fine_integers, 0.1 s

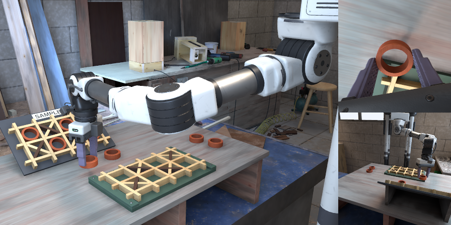R 777 188 64, 1 1 -100, 21 -98 -1, 53. Base. Camera 91 888 515, 48 -82 -31, -86 -51 1
77712,18791,6410,-31183,-3244,-98,5305,0,0,0

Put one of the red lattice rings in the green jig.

73247,18099,7410,-31346,-1884,12,4308,-5,1,1
